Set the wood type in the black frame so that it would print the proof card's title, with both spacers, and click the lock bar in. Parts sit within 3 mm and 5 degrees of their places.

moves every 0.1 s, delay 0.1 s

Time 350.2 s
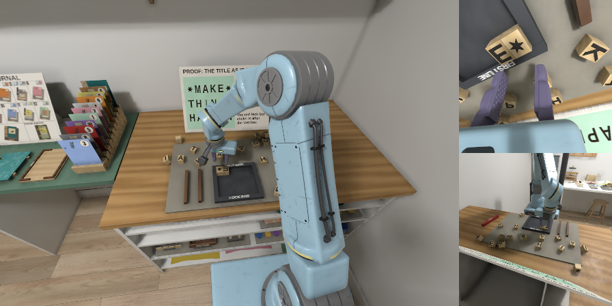C547 R487642374499600500400499500036e527540326

R490500502501455500500
R490500502501455500500
R490500502500455499500
R491500501500456499500
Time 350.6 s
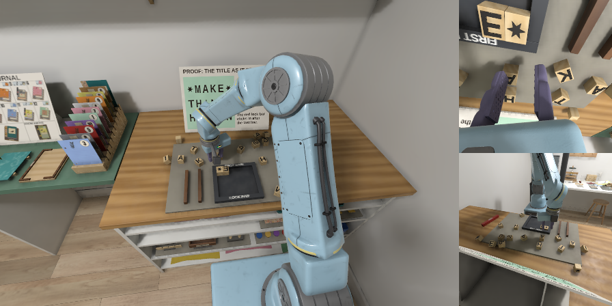C547 R482642375499600501423500436036e529543330

R490500502500455500500e508509512
R491500502500455500500
R491501502500455500500
R490500501500456500500
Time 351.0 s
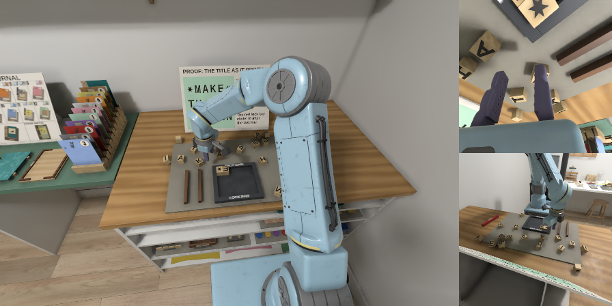C547 R478642376500600500483500402036e532546335

R491500502500456500500
R491500502500457500500
R491501502500457500500
R493504501500469500500
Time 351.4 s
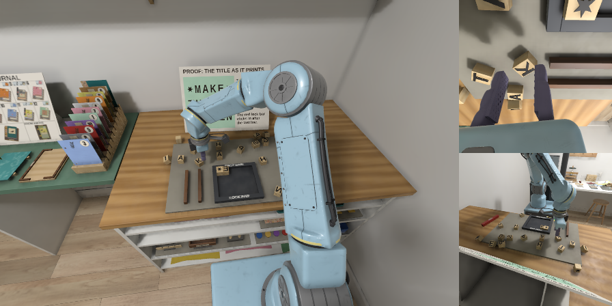C547 R474642377500600500548500412036e533550339

R496507501500481500500
R498504501500491500500
R499501500
hold
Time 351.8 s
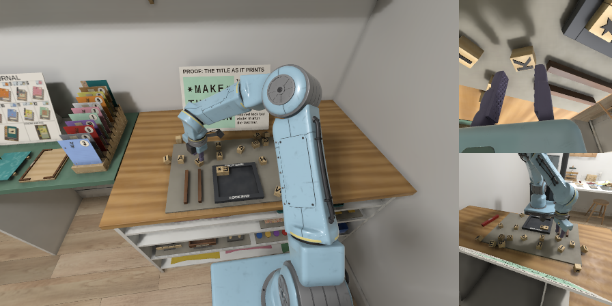C547 R472644377500600500569500428036e533552341

hold
R501504500
R501507499500501501500
R501511499e502506506
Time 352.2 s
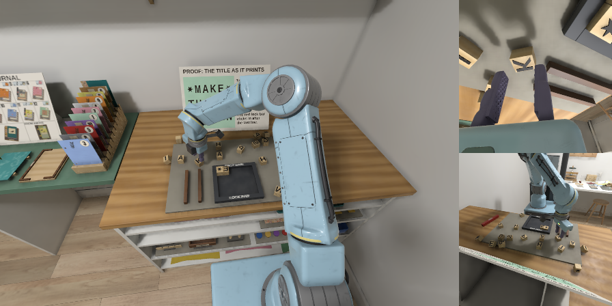C547 R472646377499600500569501427036e533553341

R500512499e501507506
R500511500
R499508500
R500504501
